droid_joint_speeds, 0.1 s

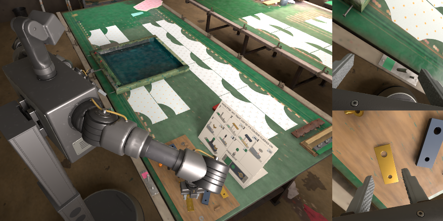R joints 63 65 -121 99 -36 -19 -110, 323 -477 835, 0 0 -100, 75 -66 0, 48. L joints 54 76 -101 113 -13 -25 -74, 429 426 939, 50 -18 -85, 0 -98 20, 110. Torso joints 917. Base. Camera -140 -758 1960, 51 50 -70, 69 -72 -1

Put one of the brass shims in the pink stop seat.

[0.01, -0.01, 0.00, -0.01, 0.00, 0.01, 0.00, 0.57, 0.01, -0.01, 0.00, -0.01, -0.01, 0.00, 0.01, 0.00, -0.001, 0.000, 0.000, 0.00]
